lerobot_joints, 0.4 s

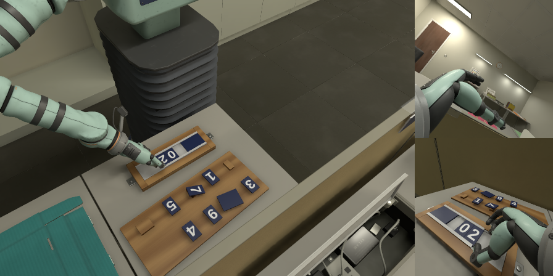R joints 31 80 -78 117 150 12 -48, 335 -239 43, -10 54 -83, 99 15 -3, 31, tips 13 9 91, 13 69 92, 5 37 62. L joints -25 124 15 132 108 57 44, 464 228 490, 44 -90 3, -85 -42 -30, 81, tips 13 10 103, 18 -89 104, 3 -89 105. Torso joints 257. Base. Camera 824 -426 798, -48 37 -80, 60 80 0
{"right_j1.pos": 31.2, "right_j2.pos": 79.8, "right_j3.pos": -78.4, "right_j4.pos": 116.7, "right_j5.pos": 149.9, "right_j6.pos": 12.2, "right_j7.pos": -47.9, "right_grip.pos": 39, "right_thumb_x.pos": 12.6, "right_thumb_y.pos": 9.3, "right_thumb_z.pos": 90.8, "right_index_x.pos": 12.7, "right_index_y.pos": 69.4, "right_index_z.pos": 91.5, "right_middle_x.pos": 5.1, "right_middle_y.pos": 36.8, "right_middle_z.pos": 62.0, "left_j1.pos": -24.7, "left_j2.pos": 123.9, "left_j3.pos": 14.7, "left_j4.pos": 131.8, "left_j5.pos": 108.2, "left_j6.pos": 57.1, "left_j7.pos": 44.3, "left_grip.pos": 100, "left_thumb_x.pos": 12.7, "left_thumb_y.pos": 10.3, "left_thumb_z.pos": 103.3, "left_index_x.pos": 17.8, "left_index_y.pos": -89.0, "left_index_z.pos": 104.3, "left_middle_x.pos": 3.4, "left_middle_y.pos": -89.5, "left_middle_z.pos": 105.3, "t1.pos": 257.4, "forward.pos": 0.0, "left.pos": 0.0, "turn_left.pos": 0.0}

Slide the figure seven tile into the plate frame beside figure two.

{"right_j1.pos": 57.7, "right_j2.pos": 75.4, "right_j3.pos": -98.1, "right_j4.pos": 104.8, "right_j5.pos": 146.2, "right_j6.pos": -9.4, "right_j7.pos": -31.5, "right_grip.pos": 38, "right_thumb_x.pos": 13.2, "right_thumb_y.pos": 9.4, "right_thumb_z.pos": 90.6, "right_index_x.pos": 12.4, "right_index_y.pos": 69.3, "right_index_z.pos": 91.6, "right_middle_x.pos": 5.1, "right_middle_y.pos": 37.1, "right_middle_z.pos": 62.1, "left_j1.pos": -24.5, "left_j2.pos": 123.7, "left_j3.pos": 14.6, "left_j4.pos": 132.0, "left_j5.pos": 108.3, "left_j6.pos": 57.0, "left_j7.pos": 44.1, "left_grip.pos": 100, "left_thumb_x.pos": 12.7, "left_thumb_y.pos": 10.2, "left_thumb_z.pos": 103.3, "left_index_x.pos": 17.8, "left_index_y.pos": -89.0, "left_index_z.pos": 104.3, "left_middle_x.pos": 3.4, "left_middle_y.pos": -89.4, "left_middle_z.pos": 105.3, "t1.pos": 257.5, "forward.pos": 0.0, "left.pos": 0.1, "turn_left.pos": 0.0}
